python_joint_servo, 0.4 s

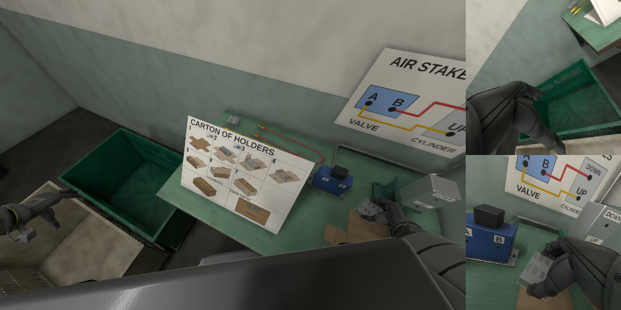R joints -44 4 51 128 37 -48 25, 234 -490 80, 38 9 -92, 57 -80 16, 57, tips 12 6 105, 18 75 106, 4 74 105, -10 74 102, -24 73 92. L joints -48 54 41 111 71 -51 -20, 346 498 109, 2 9 -100, -98 21 0, 81, tips 13 10 103, 18 -89 104, 3 -89 105, -11 -90 102, -24 -88 86. Torso joints 781. Base. Camera 122 -8 641, 57 -7 -82, -12 -99 0
right.servo_j([-0.764, 0.074, 0.886, 2.231, 0.650, -0.829, 0.431])
right.gripper.move(0.057)
right.move_thumb(0.012, 0.006, 0.105)
right.move_index(0.018, 0.075, 0.106)
right.move_middle(0.004, 0.074, 0.105)
right.move_ring(-0.010, 0.074, 0.102)
right.move_little(-0.024, 0.073, 0.092)
left.servo_j([-0.830, 0.942, 0.708, 1.939, 1.236, -0.884, -0.355])
left.gripper.move(0.081)
left.move_thumb(0.013, 0.010, 0.103)
left.move_index(0.018, -0.089, 0.104)
left.move_middle(0.003, -0.089, 0.105)
left.move_ring(-0.011, -0.090, 0.102)
left.move_little(-0.024, -0.088, 0.086)
torso.move(0.781)
base.move(0.000, 0.000, 0.000)

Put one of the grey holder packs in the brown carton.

right.servo_j([-1.145, 0.122, 0.958, 2.088, 1.445, -0.673, -0.245])
right.gripper.move(0.042)
right.move_thumb(0.012, 0.034, 0.101)
right.move_index(0.018, 0.062, 0.106)
right.move_middle(0.003, 0.064, 0.104)
right.move_ring(-0.010, 0.068, 0.102)
left.servo_j([-0.791, 1.017, 0.764, 1.688, 1.534, -0.926, -0.900])
